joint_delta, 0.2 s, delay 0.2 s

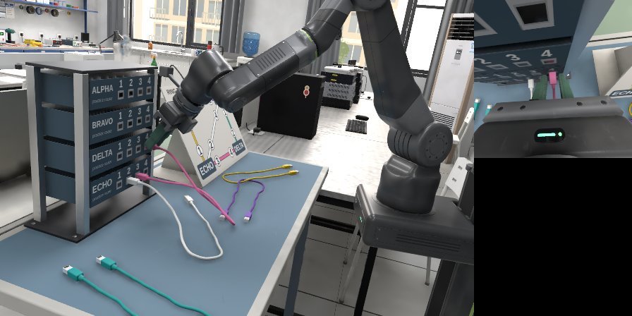R joints -30 45 79 -43 34 72, 704 222 160, 59 -10 -81, -18 -98 -1, 23. Torso joints 480. Camera 374 1061 414, 15 -94 -29, -98 -18 11

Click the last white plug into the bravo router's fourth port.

R497490505504505497500
